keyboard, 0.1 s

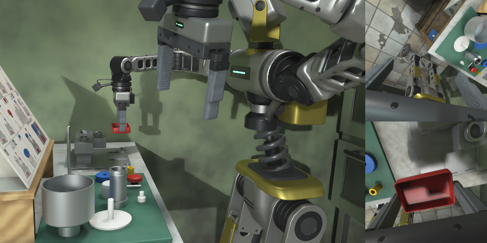R -207 262 1244, 0 100 0, -26 0 97, 89. L 7 65 544, -7 97 25, -59 -24 77, 110. Base. Camera 416, 1 19 98, 100 -4 0

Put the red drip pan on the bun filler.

R> a7 f8 w22 x11
